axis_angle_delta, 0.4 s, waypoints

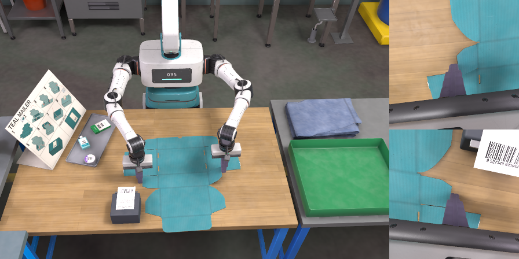R 633 -161 12, 0 -1 -100, 3 -100 1, 0. L 617 234 55, 0 1 -100, 5 -100 -1, 0. Base. Camera 1663 7 1491, -67 5 -74, 5 100 2

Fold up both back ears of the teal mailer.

right position: 0.0 0.5 0.0; rotation: 0.91 0.04 0.42 0.8
left position: 0.2 -5.8 1.8; rotation: -0.98 -0.01 -0.19 1.9; gripper: 0.0
base: 0.0 0.0 0.0
